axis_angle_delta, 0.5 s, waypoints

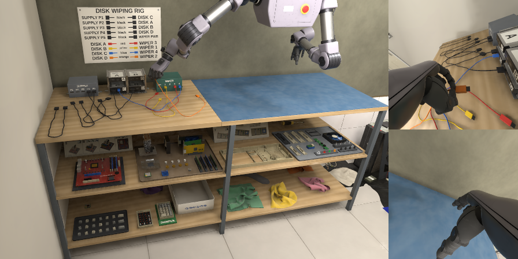R 320 -320 187, 0 0 -100, 94 -34 0, 96, tips 15 -12 123, 26 105 124, 5 106 125, -16 106 122, -40 102 103. L 238 635 133, 15 8 -98, 52 -86 1, 0, tips 16 -44 108, 22 -54 109, 5 -45 63, -12 -43 56, -28 -40 51. Base. Camera -1478 866 736, 85 -24 -47, -25 -97 3

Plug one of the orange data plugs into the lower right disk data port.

right position: 0.0 0.0 0.1; rotation: -0.99 0.00 -0.13 0.1
left position: 2.1 7.8 -5.3; rotation: 0.04 -0.03 -1.00 6.5; gripper: 0.0; thumb: 0.1 -0.8 -0.4; index: -0.1 0.8 -0.4; middle: 0.0 0.0 0.0; ring: 0.0 0.0 0.0; little: 0.0 -0.1 -0.1
base: 0.0 0.0 0.0
